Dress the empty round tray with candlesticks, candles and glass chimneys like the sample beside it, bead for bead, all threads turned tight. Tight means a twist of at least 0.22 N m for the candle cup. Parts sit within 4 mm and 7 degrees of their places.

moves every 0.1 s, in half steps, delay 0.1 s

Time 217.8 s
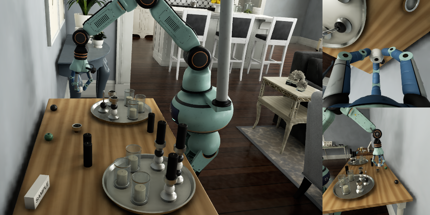C523 R413625584494600499410494456029t500477645i520511645m480511645e489509594

R570482566
R564490558
R554496549
R536504533
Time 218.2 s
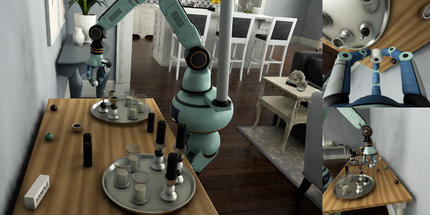C523 R428622598494600499410494456029t500477645i520511645m480511645e499501599

R523508521t500507498i492496497m508496497
R512506510t500505498i493496497m507496497
R503502503i494497498m506497498
hold
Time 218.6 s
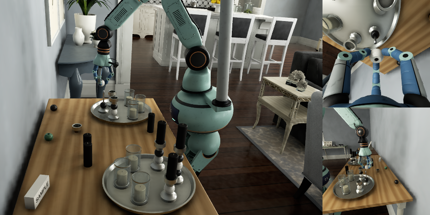C523 R432623602494600499410494456030t500477646i520511645m480511645e500500600

hold
R515508490
R528518483498500499500
R518520489
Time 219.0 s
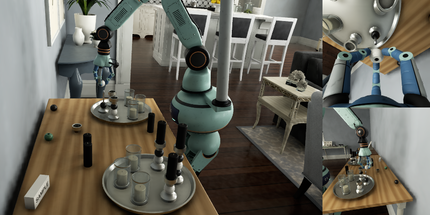C523 R435624601495600499410495456030t500477645i520511646m480512646e500500599

R502520499
R496518501
R498514501
R500514500
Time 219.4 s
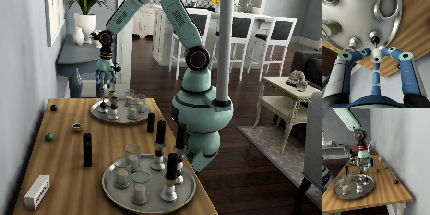C523 R435628600495600499410495456030t500477645i520511646m480512646e498502599

R500516500
R500526500
R500536500
R498546499
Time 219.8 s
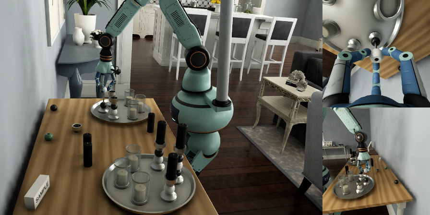C523 R436633600495600499410495456030t500477645i520511646m480512646e495504599

R500552500
R500546500
R498534499
R500520500
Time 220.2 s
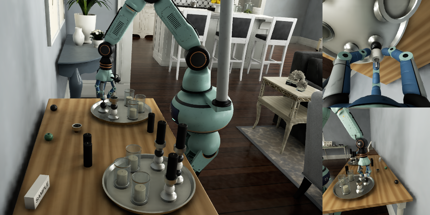C523 R436643600495600499410495456030t500477645i520511646m480511646e488509599

R500510500
hold
hold
Ri492496497m507496497
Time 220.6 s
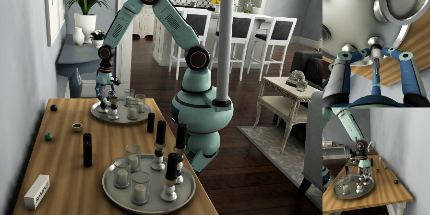C523 R436645600495600499410495456030t500477646i520511646m480511646e488510599

hold
Rt500504499i495497498m505497498
Rt500501499i498499499m502499499
R500498500t500499500i501501500m499501500
R500482500t500497500i503502500m497502500
R500460500t500495500i504503500m496503500
R500436500502500501500
R496420499t500494501i506503501m494503501
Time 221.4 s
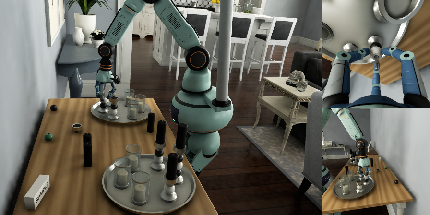C523 R436639600494600499410495456038t500473646i523513646m477513646e493505599

R476416497t500494501i506503501m494503501
R451424496t500495501i505503501
R425452493501498498500m497502500
R407482490t500498500
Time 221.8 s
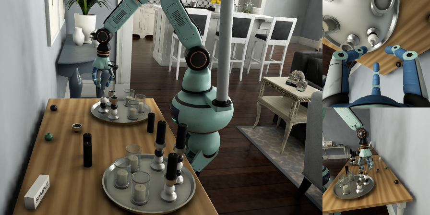C523 R428622599494600499410495456050t500466647i529516647m471516647e496503599

R399510489i501501500m499501500
R399524489
R403534488499498502500
R405542489
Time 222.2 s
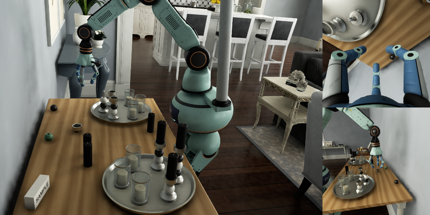C523 R407624597496600500411496455053t500465646i530517647m470517646e481517598

R407548490
R412552489
R414558489
R415564490
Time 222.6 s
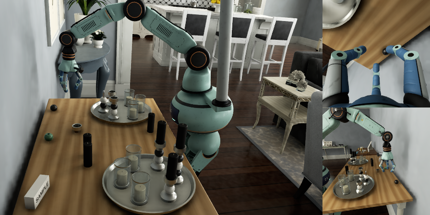C523 R387635595496600499411496455053t500465646i530517647m470517646e467538597

R431560492499498502500
R447556495
R466544496
R482532499
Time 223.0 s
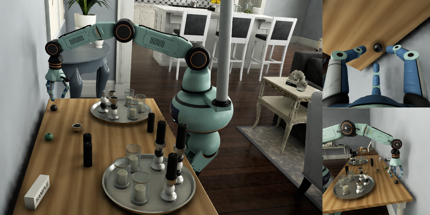C523 R374647593496600499411496454053t500465646i530517647m470517646e460561597

R492516500
hold
hold
hold
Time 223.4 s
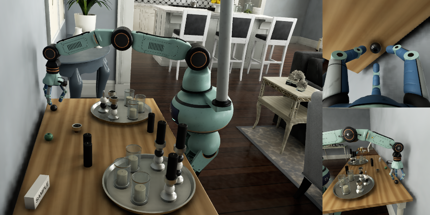C523 R372650593495600499411495454053t500465646i530517647m470517646e459564597

R500518500501498502500
R502534501
R502540501
R500536500t500506500i495497500m505497500
